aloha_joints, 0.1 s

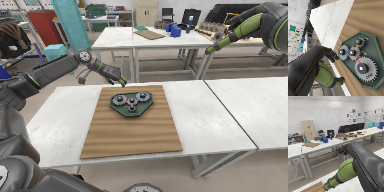R joints 97 38 -53 126 45 -92 108, 478 -67 480, 57 58 -58, 82 -41 39, 96, tips 15 -12 123, 21 106 124, 4 106 125, -13 107 122, -28 104 102. L joints 80 69 -75 88 114 -59 -79, 538 339 174, 42 4 -90, -13 99 -1, 53, tips 15 -13 125, 24 -81 126, 6 -80 125, -10 -40 66, -21 -39 59. Torso joints 393. Base. Camera 101 28 566, 69 23 -69, 32 -95 0
[1.388, 1.206, -1.307, 1.542, 1.983, -1.037, -1.373, 0.55, 0.015, -0.013, 0.125, 0.024, -0.081, 0.126, 0.006, -0.080, 0.125, -0.010, -0.040, 0.066, -0.021, -0.039, 0.059, 1.685, 0.661, -0.919, 2.197, 0.793, -1.604, 1.881, 1.00, 0.015, -0.012, 0.123, 0.021, 0.106, 0.124, 0.004, 0.106, 0.125, -0.013, 0.107, 0.122, -0.028, 0.104, 0.102, 0.393, 0.000, 0.000, 0.000]

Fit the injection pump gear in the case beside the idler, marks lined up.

done
